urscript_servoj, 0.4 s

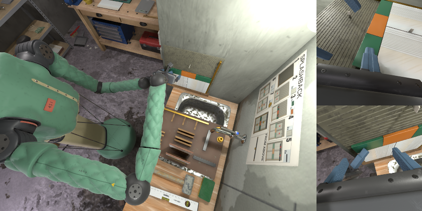R joints 78 28 -85 105 -121 47 27, 799 144 273, 40 62 -67, 84 -54 0, 108. L joints 5 9 -14 114 -54 -26 147, 806 192 211, 97 9 22, 22 2 -98, 0. Torso joints 866. Base. Camera 735 -379 1053, -5 38 -93, 99 -12 -10
servoj([1.3548, 0.4808, -1.4916, 1.8306, -2.1123, 0.8288, 0.4758]) # right
rq_move(5) # right
servoj([0.0872, 0.1494, -0.2484, 1.9810, -0.9485, -0.4496, 2.5633]) # left
rq_move(255) # left
set_torso([0.866])
set_base([0.000, 0.000, 0.0000])

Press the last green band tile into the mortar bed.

servoj([1.3334, 0.5306, -1.4733, 1.9003, -2.2296, 0.8926, 0.6336]) # right
rq_move(97) # right
servoj([0.0657, 0.1360, -0.2595, 2.0079, -0.9700, -0.4697, 2.5582]) # left
set_base([0.000, 0.000, 0.0002])
